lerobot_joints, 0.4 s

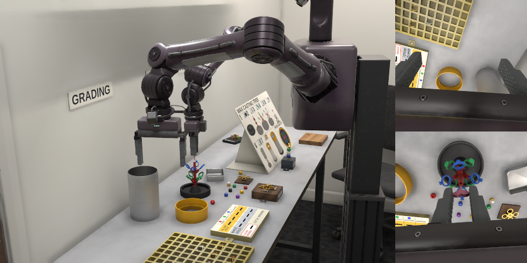R joints 106 11 -115 90 -69 15 -11, 482 -18 168, 0 -1 -100, 0 -100 1, 22. L joints 141 54 -147 95 -76 26 -150, 485 397 272, -1 0 -100, 100 0 -1, 110. Torso joints 822. Base. Camera 134 1566 696, 20 -94 -27, -98 -20 -2
{"right_j1.pos": 105.9, "right_j2.pos": 11.3, "right_j3.pos": -114.5, "right_j4.pos": 90.4, "right_j5.pos": -68.7, "right_j6.pos": 15.0, "right_j7.pos": -11.5, "right_grip.pos": 20, "left_j1.pos": 141.0, "left_j2.pos": 53.8, "left_j3.pos": -147.0, "left_j4.pos": 94.8, "left_j5.pos": -75.7, "left_j6.pos": 26.1, "left_j7.pos": -150.1, "left_grip.pos": 100, "t1.pos": 821.7, "forward.pos": 0.0, "left.pos": 0.0, "turn_left.pos": 0.0}

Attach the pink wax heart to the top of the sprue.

{"right_j1.pos": 105.5, "right_j2.pos": 11.5, "right_j3.pos": -114.7, "right_j4.pos": 92.8, "right_j5.pos": -67.8, "right_j6.pos": 10.8, "right_j7.pos": -8.5, "right_grip.pos": 19, "left_j1.pos": 141.0, "left_j2.pos": 53.8, "left_j3.pos": -147.0, "left_j4.pos": 94.8, "left_j5.pos": -75.7, "left_j6.pos": 26.2, "left_j7.pos": -150.1, "left_grip.pos": 100, "t1.pos": 821.6, "forward.pos": 0.0, "left.pos": 0.1, "turn_left.pos": 0.0}
